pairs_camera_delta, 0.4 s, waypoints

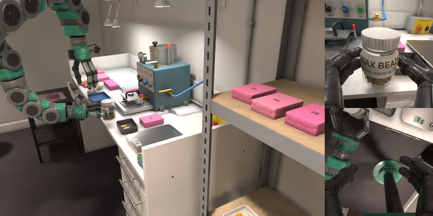R -302 -101 994, 4 92 39, 74 24 -63, 71, tips 0 -45 145, 12 44 146, -12 44 147. L -263 12 1195, 93 -4 37, 36 35 -87, 56, tips 0 37 145, 12 -35 146, -12 -36 146. Camera 542, -4 -92 -39

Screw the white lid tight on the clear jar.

R: position x=+0 y=+0 z=+1 rotation rx=-0.2 ry=+0.0 rz=+0.1 grip=+1 thumb thumb_x=+0 thumb_y=+0 thumb_z=+0 index index_x=+0 index_y=+0 index_z=+0 middle middle_x=+0 middle_y=+0 middle_z=+0 | L: position x=+13 y=-8 z=+53 rotation rx=-0.2 ry=-0.2 rz=+0.0 grip=-15 thumb thumb_x=+0 thumb_y=-32 thumb_z=-10 index index_x=+0 index_y=+26 index_z=-7 middle middle_x=+0 middle_y=+27 middle_z=-8
